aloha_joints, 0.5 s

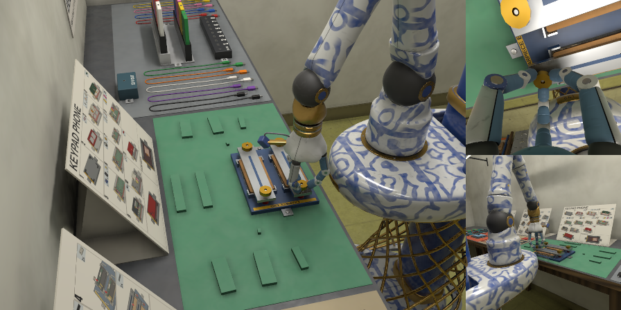R joints -17 9 -2 142 0 30 152, 326 71 52, -1 0 -100, -74 -67 1, 21, tips 0 -19 146, 15 9 146, -16 10 145. Torso joints 504. Base. Camera 662 822 768, -18 -77 -62, -97 23 -1
[-0.292, 0.157, -0.030, 2.479, 0.006, 0.515, 2.661, 0.15, 0.000, -0.019, 0.146, 0.015, 0.009, 0.146, -0.016, 0.010, 0.145, 0.504, 0.000, 0.000, 0.000]

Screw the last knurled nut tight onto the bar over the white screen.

[-0.898, 0.194, -0.668, 2.479, 0.225, 0.530, 3.033, 0.04, 0.000, -0.004, 0.139, -0.002, -0.002, 0.135, -0.001, -0.002, 0.135, 0.504, 0.000, 0.000, 0.000]
